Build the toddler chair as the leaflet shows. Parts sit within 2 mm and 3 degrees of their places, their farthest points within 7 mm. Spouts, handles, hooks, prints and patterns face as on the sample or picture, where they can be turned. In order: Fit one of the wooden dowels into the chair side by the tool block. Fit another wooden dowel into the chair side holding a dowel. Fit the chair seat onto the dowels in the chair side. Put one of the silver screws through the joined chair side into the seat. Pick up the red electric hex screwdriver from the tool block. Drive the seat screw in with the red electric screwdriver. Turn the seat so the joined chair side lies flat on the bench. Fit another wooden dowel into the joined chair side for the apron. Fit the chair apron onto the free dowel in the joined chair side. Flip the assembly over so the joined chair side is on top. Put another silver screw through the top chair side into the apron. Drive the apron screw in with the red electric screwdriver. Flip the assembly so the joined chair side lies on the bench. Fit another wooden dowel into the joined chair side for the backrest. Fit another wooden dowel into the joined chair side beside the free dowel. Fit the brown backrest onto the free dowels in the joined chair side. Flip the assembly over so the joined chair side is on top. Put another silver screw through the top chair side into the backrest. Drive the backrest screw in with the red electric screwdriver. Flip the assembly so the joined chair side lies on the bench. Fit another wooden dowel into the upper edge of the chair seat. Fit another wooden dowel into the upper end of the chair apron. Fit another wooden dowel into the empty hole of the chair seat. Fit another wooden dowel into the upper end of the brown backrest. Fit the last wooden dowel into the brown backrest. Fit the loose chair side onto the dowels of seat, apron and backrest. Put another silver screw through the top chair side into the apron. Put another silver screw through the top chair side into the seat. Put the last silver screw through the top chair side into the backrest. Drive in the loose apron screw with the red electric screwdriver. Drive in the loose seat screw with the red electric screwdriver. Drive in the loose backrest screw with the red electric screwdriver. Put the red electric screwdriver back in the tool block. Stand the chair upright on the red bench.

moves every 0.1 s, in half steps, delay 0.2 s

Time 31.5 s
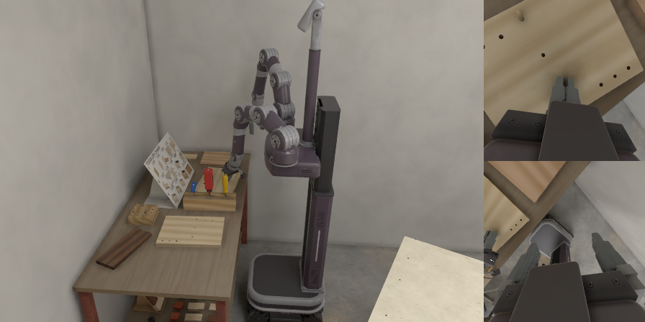C527 R523730799499600500565500576094e536609773 L476782739472588539578498562006e503664701

L499522502
L499524502
hold
L499522502
hold
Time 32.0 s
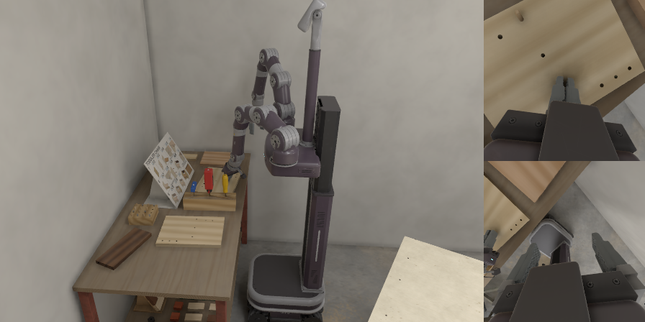C527 R523730799499600500565500576094e536609773 L476782739472588539578498562006e503665701

hold
L500518500
L500514500
L501510498
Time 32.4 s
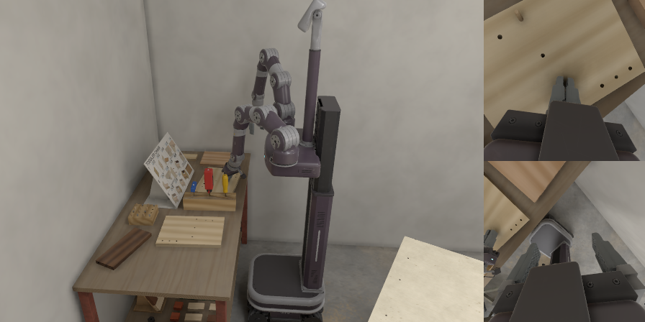C527 R523730799499600500565500576094e536609773 L476782739472588538578498562006e503665701

L501506498
L502502497
L502500497
hold
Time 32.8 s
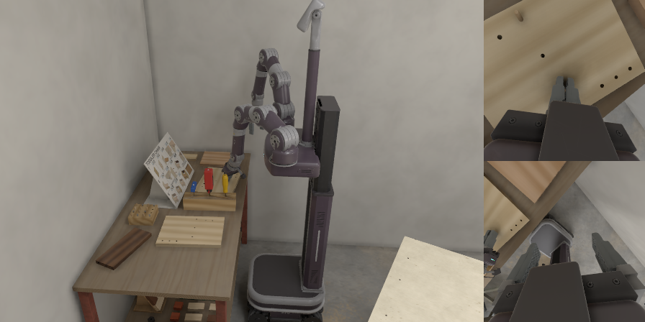C527 R523730799500600500565500576094e536609773 L476782739472588538578498562006e503664701

hold
hold
L502500497501500498516
hold
L501500498
